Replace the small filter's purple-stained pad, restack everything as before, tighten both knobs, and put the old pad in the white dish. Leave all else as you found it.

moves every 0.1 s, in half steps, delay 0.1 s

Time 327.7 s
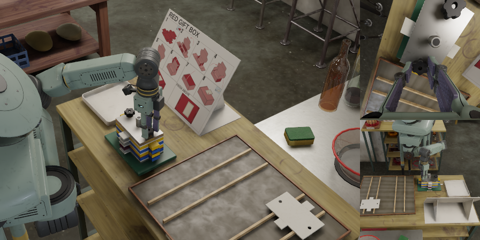C540 R483743529500600500542500591035e398711526

hold
hold
hold
R500500500500534500500e498500499
R500500500500572500500e502510505
R500500500500594500500e507522512
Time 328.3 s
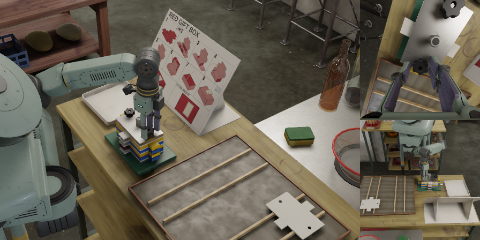C540 R483743529500600500555500584041e398710526

R500502500500606500500e505516509
R500502500500612500500e501504503
R500500500500610500500e500500500
R500500500500610500500e500500500
R500500500500612500500e500498500
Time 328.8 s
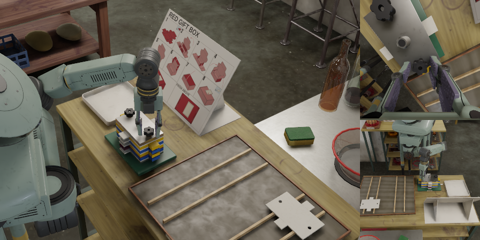C540 R483743529500600500600500499041e398713528

R500500500500610500500e500498500
R500500500500612500500e498500499
R500500500500612500500e498500499
R500500500500612500500e498500499
R500500500500610500500e498498499
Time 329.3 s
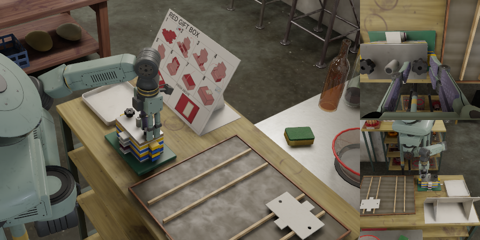C540 R483743529500600500550500413041e398713528

R500500500500612500500e498498499
R500500500500610500500e503506504
R500500500500612500500e499504502
R500500500500610500500e497496496
R500500500500610500500e500502500
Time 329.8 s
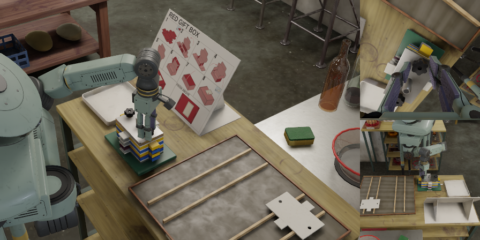C540 R483743529500600500450500414041e399713528

R500500500500610500500e500502500
R500500500500610500500e497494496
R500500500500592500500e497492496
R500500500500568500484
R500502500500542500500
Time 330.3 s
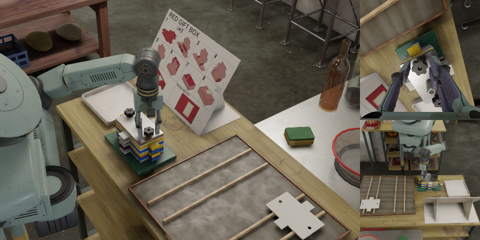C540 R483743529500600500401500489041e398712527

R500502500500518500500
hold
hold
R500498500500464500500
R500498500500426500493
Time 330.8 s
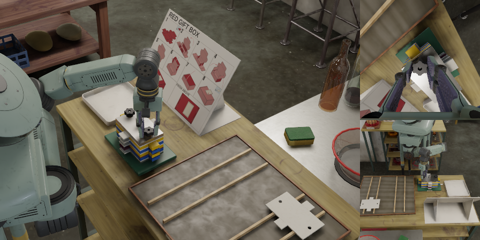C540 R483743529500600500400500499031e399715529

R500498500499404502504e493476488
R498498499499394502500e498488495
R498498499500390500500e501498498
R498498499500390500500e502502501
R498498499500392500500e500500500
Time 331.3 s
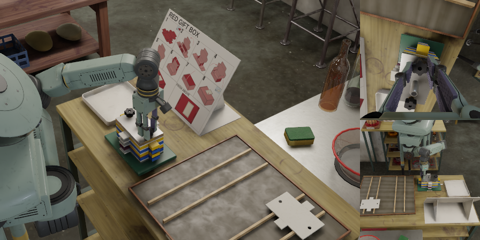C540 R483743529500600501442501419031e397710526

R498498499500388500500e502500501
R498498499500390500500e502502501
R498498499500390500500e498498499
R498498499500390500500e500500500
R498498499500388500500e499502502
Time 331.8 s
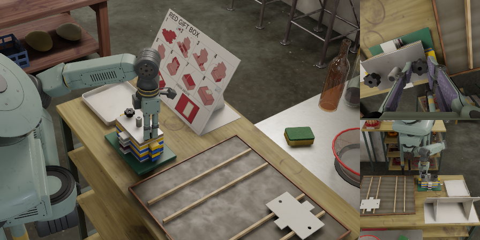C540 R483743529500600501541501409031e398710526

R498498499500390500500e498498499
R498498499500390500500e498500499
R498498499500388500500e499504502
R498498499500390500500e498500499
R498498499500388500500e498500499
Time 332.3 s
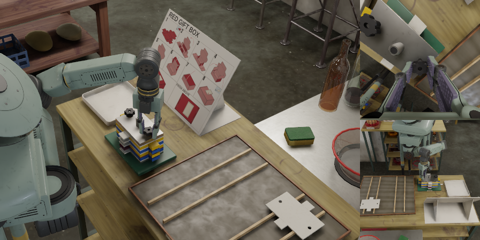C540 R483743529500600500599500490031e398710527

R498498499500390500500e498500499
R498498499500390500500e498498499
R498498499500392500500e499504502
R498498499500406500500e500502500
R498498499500430500510e500502500
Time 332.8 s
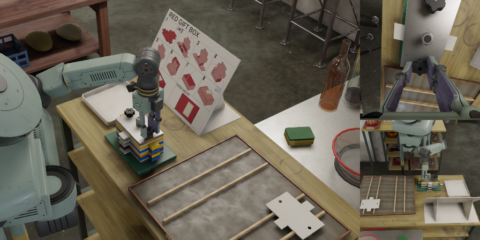C540 R483743529500600500561500580031e398710526

R498498499500460500500
hold
R500500500
hold
hold
hold
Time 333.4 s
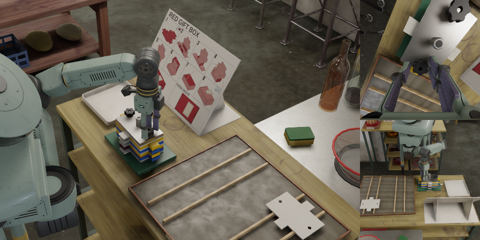C540 R483743529500600500539500592041e397710526

R500500500500532500500e501504503
R500500500500566500500e503504504
R500500500500590500500
R500500500500602500500e505516509
R502500501500610500500e500500500
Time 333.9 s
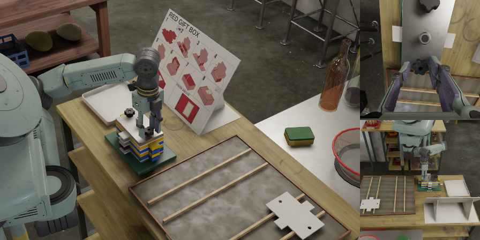C540 R483743529500600500580500560041e398712528

R500498500500610500500e502500501
R500500500500610500500e500500500
R500502500500612500500e497494496
R500500500500610500500e500502500
R500498500500610500500e500500500
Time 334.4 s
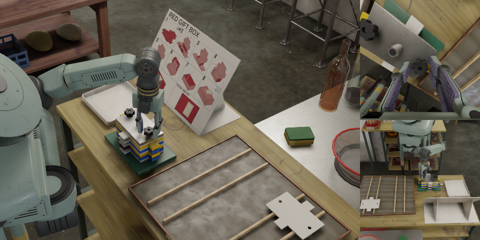C540 R483743529499600500592501462041e398712528

R500500500500612500500e499494497
R500500500500612500500e499502502
R500500500500612500500e499504502
R500500500500612500500e501506503
R500500500500610500500e502502501
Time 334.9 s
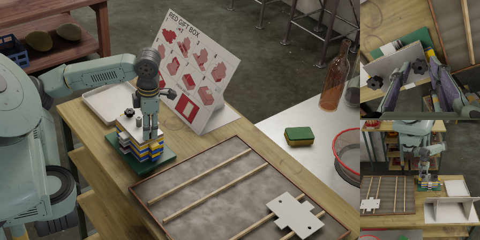C540 R483743529500600500513501401041e399713528

R500500500498612499500e497494496
R500500500500612500500e498500499
R500500500500610500500e499504502
R500500500500612500500e497494496
R500500500500606500500e500500500
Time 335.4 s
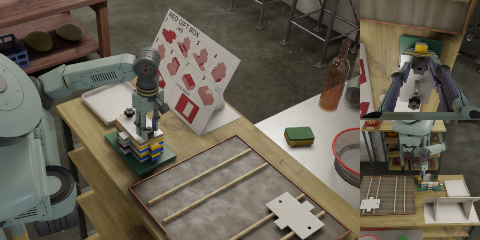C540 R483743529500600500421500439041e399713528

R500500500500582500500e498498499
R500500500500558500484e497494496
R500500500500532500500
R500500500500514500500
hold
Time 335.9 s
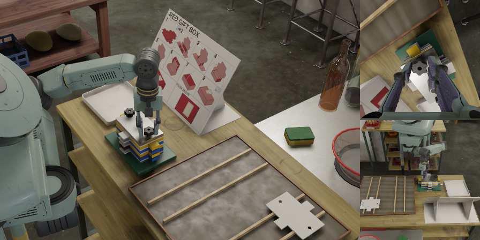C540 R483743529500600500400500492032e398712528

hold
R500500500500468500500
R500500500500432500493e493478488
R500500500500408500504e498492495
R498500499500396500500e498498499
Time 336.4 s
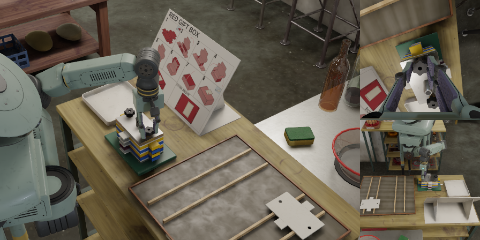C540 R483743529500600500408500461031e398710526

R498500499500392500500e500498500
R498500499500390500500e499504502
R498500499500388500500e500502500
R498500499500388500500e498500499
R498500499500390500500e499504502
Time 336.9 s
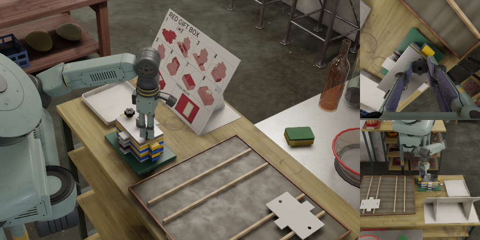C540 R483743529500600500486500401031e398710526

R498500499500388500500e500500500
R498500499500390500500e498498499
R498500499500390500500e499504502
R498500499500390500500e498500499
R498500499500390500500e498500499
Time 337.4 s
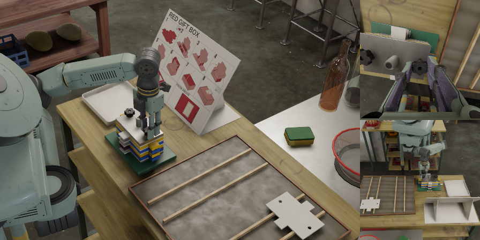C540 R483743529500600500579500438031e398710527

R498500499500388500500e499504502
R498500499500390500500e498500499
R498500499500390500500e498498499
R498500499500390500500e499504502
R498500499500388500500e500500500
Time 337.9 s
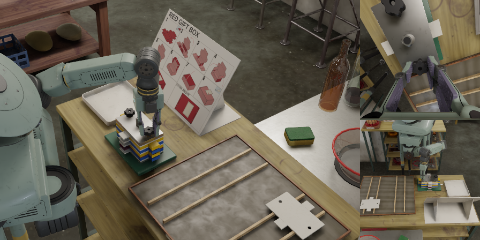C540 R483743529500600500593500537031e398710526

R498500499500392500500e498500499
R498500499500414500500e500502500
R500500500500440500510e500502500
R500500500500468500500
hold
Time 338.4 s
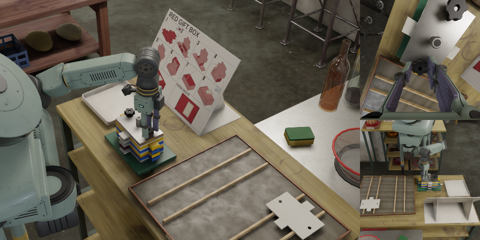C540 R483743529500600500540500592035e398711526

hold
hold
R500500500500500500500
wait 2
R500500500500532500500e500500500
R500500500500568500500e501502503
R500500500500590500500
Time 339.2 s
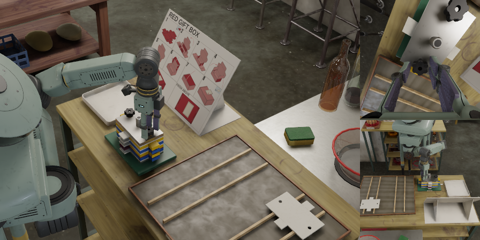C540 R483743529500600500547500588041e397710526

R501500498500602500500e506516510
R501500498500610500500e501498498
R500498500500612500500e502502501
R500500500500610500500e500502500
R500500500500610500500e501506503
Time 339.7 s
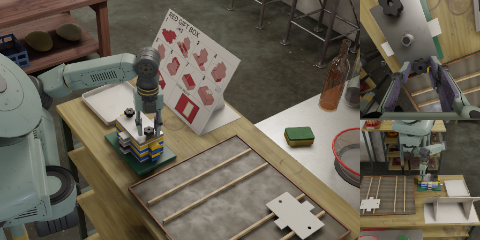C540 R483743529500600500599500512041e399713528

R500500500500610500500e501504503
R500500500500612500500e497494496
R500500500500610500500e500500500
R500500500500610500500e501504503
R500500500500612500500e497494496
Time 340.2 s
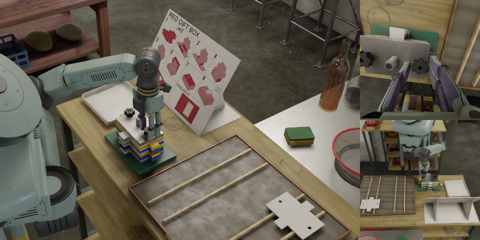C540 R483743528500600500561500421041e399713528

R500500500500608500500e498500499
R500500500500612500500e499504502
R499500502500612500500e496496498
R500500500500610500500e500500500
R500500500500612500500e501506503
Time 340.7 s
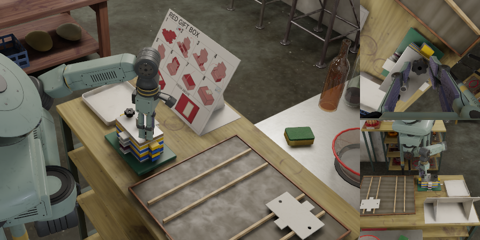C540 R483743529500600500462500408041e398713528

R500500500500612500500e500502500
R500500500500608500500e500500500
R500500500500584500500e497492496
R500500500500558500484e497492496
R500500500500534500500
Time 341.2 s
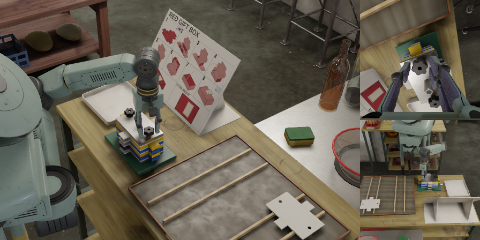C540 R483743529500600500402500479041e398713528

R500500500500516500500
hold
R500500500500502500500
hold
R500500500500500500493
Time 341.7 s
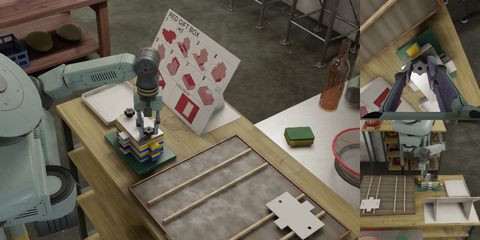C540 R483743529500600500400500496031e398713528

R500500500500498500504
hold
R500500500500500500500
hold
hold
R500500500500466500500
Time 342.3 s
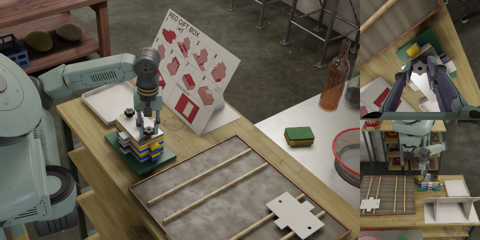C540 R483743529500600500400500496031e398713528

R500500500500430500500e493478488
R500500500500408500500e496490494
R500500500500396500500e500502500
R498500499500388500500e500500500
R498500499500388500500e500500500
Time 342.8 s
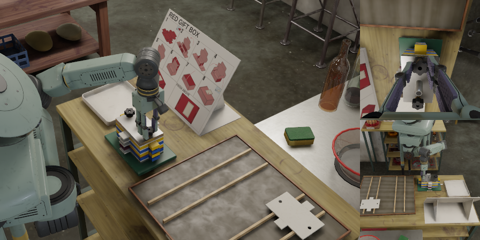C540 R483743529500600501430500429031e398710526

R498500499500392500500e499496497
R498500499500390500500e498498499
R498500499500390500500e501504503
R498500499500390500500e500500500
R498500499500388500500e499498497
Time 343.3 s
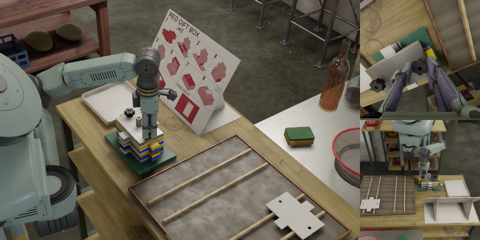C540 R483743529500600500525500403031e398710527

R498500499500388500500e499504502
R498500499500388500500e500500500
R498500499500390500500e498498499
R498500499500390500500e499504502
R498500499500390500500e498500499
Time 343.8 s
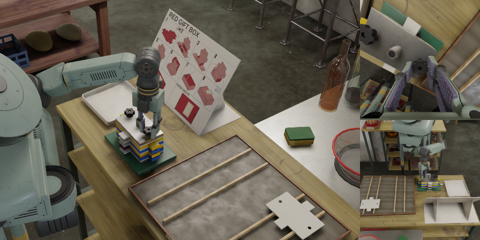C540 R483743529500600500597500474031e398710526

R498500499500388500500e498500499
R498500499500388500500e499504502
R498500499500390500500e498500499
R498500499500394500500e498498499
R498500499500414500500e500502500
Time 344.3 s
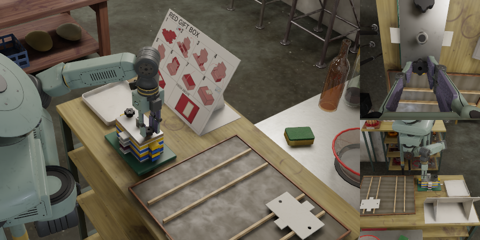C540 R483743529500600500571500571031e398710526

R500500500500438500510e500500500
R500500500500466500500
hold
hold
hold
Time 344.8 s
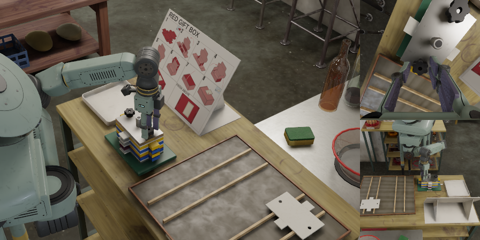C540 R483742529500600500538500592041e397710526

hold
R500500500500532500500e504502502
R500500500500566500500e503506504
R500500500500590500500
R500500500500604500500e505512507
R501500498500610500500e503506504
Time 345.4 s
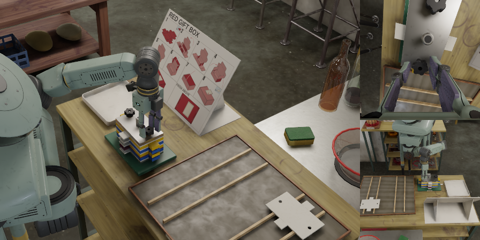C540 R483742529500600500573500568041e398712527

R498498499500612500500e502502501
R500500500500612500500e497494496
R500500500500608500500e500500500
R500500500500610500500e501504503
R500500500500610500500e497494496
